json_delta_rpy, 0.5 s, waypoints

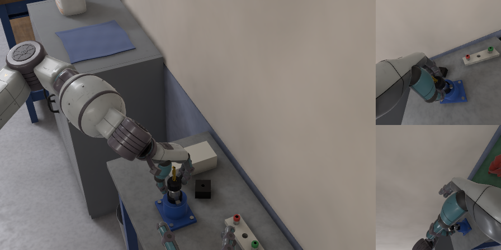R 690 -182 362, 23 96 17, 92 -16 -35, 119, tips 21 -14 152, 30 130 154, 6 130 155. L 745 150 140, -1 -2 -100, -93 -37 2, 44, tips 21 -26 153, 34 -90 155, 9 -90 154. Base. Camera 491 -685 1123, 25 71 -66, 94 -34 0

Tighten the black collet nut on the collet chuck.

{"right": {"position": {"x": 0.9, "y": -0.1, "z": -0.8}, "rotation": {"roll": 0.0, "pitch": 0.1, "yaw": 0.0}, "thumb": {"thumb_x": 0.0, "thumb_y": 0.1, "thumb_z": 0.0}, "index": {"index_x": 0.0, "index_y": -0.1, "index_z": 0.0}}, "left": {"position": {"x": 2.0, "y": -0.9, "z": 0.4}, "rotation": {"roll": 1.3, "pitch": -0.1, "yaw": 58.4}, "thumb": {"thumb_x": 0.1, "thumb_y": 1.6, "thumb_z": 0.0}, "index": {"index_x": 0.7, "index_y": 0.5, "index_z": 0.2}, "middle": {"middle_x": -0.1, "middle_y": 0.6, "middle_z": 0.2}}, "base": {"forward": -0.3, "left": 0.0, "turn_left": 0.0}}
